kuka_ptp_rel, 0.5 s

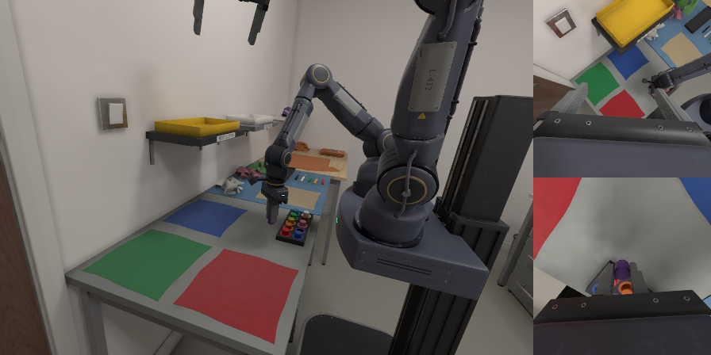R joints -21 58 10 105 -48 36 25, 399 10 78, 1 1 -100, 71 -71 0, 24. L joints -5 6 0 60 4 89 -44, 476 245 606, 40 -41 -82, -71 -71 0, 110. Torso joints 539. Base. Camera 201 780 480, 27 -91 -31, -95 -31 8

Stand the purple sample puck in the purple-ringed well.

R: PTP_REL {A1 -7.53, A2 -5.53, A3 -10.36, A4 19.23, A5 -8.72, A6 -15.19, A7 13.35}
R: GRIP(18.7)
L: PTP_REL {A1 0.02, A2 0.09, A3 -0.01, A4 -0.07, A5 0.01, A6 0.00, A7 -0.02}
